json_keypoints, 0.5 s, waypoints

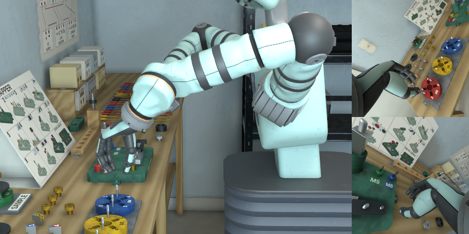R 459 -281 89, 0 -2 -100, 84 -54 1, 33, tips 13 16 104, 20 62 106, 5 62 105. L 397 451 217, 0 0 -100, -94 34 0, 19, tips 13 -23 105, 20 -55 105, 5 -55 105. Base. Camera 198 1555 617, 7 -96 -26, -100 -7 -1
{"right": {"points": [458.7, -278.1, 208.8, 436.5, -266.6, 88.5, 481.4, -295.1, 89.2], "thumb": [12.7, 16.3, 104.3], "index": [20.3, 61.9, 105.6], "middle": [4.8, 62.4, 105.2]}, "left": {"points": [396.7, 451.2, 337.1, 378.7, 457.8, 217.0, 415.6, 444.5, 217.1], "thumb": [13.2, -23.5, 104.7], "index": [19.6, -55.2, 105.5], "middle": [5.0, -55.5, 105.5]}, "base": [0.0, 0.0, 0.000]}

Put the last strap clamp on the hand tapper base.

{"right": {"points": [470.9, -361.3, 209.5, 459.5, -338.3, 89.2, 482.4, -386.9, 89.7], "thumb": [12.8, 15.8, 104.3], "index": [20.3, 61.8, 105.6], "middle": [4.8, 62.5, 105.2]}, "left": {"points": [396.8, 451.4, 336.9, 378.8, 458.0, 216.8, 415.8, 444.7, 217.0], "thumb": [13.2, -23.4, 104.7], "middle": [5.0, -56.1, 105.5]}, "base": [-0.1, 0.2, 0.000]}
